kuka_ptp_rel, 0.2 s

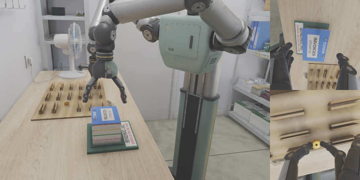R joints -26 131 -8 128 -44 7 -94, 350 -444 56, -6 -8 -99, -60 -79 10, 18, tips 0 -15 144, 23 104 128, 0 21 147, -23 104 128. L joints 118 1 -120 75 -68 34 -48, 592 -1 177, 1 -1 -100, 86 -51 2, 126, tips 0 73 145, 23 -71 147, 0 -71 147, -23 -71 147. Torso joints 774. Base. Camera 1026 614 485, -65 -68 -34, -73 68 3

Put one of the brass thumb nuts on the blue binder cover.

R: PTP_REL {A1 9.16, A2 0.78, A3 0.38, A4 1.17, A5 -5.57, A6 6.41, A7 -3.63}
R: GRIP(3.5)
L: PTP_REL {A1 0.05, A2 -0.12, A3 -0.03, A4 -0.16, A5 -0.06, A6 0.13, A7 -0.07}
L: GRIP(125.6)
